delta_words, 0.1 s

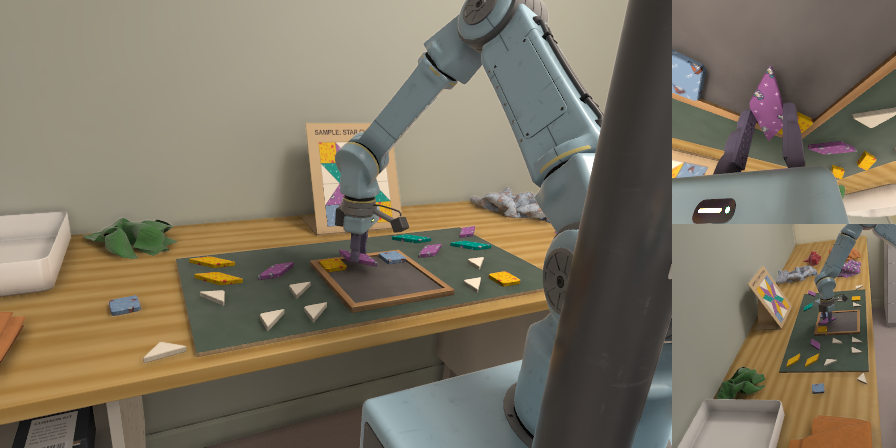R 53 353 864, -1 100 0, -38 0 -93, 32. Base. Camera 405, 1 32 95, 100 -4 0

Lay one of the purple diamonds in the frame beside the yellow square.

R right 1 down 5 near 1 tipaway 0 close 3 B500500500
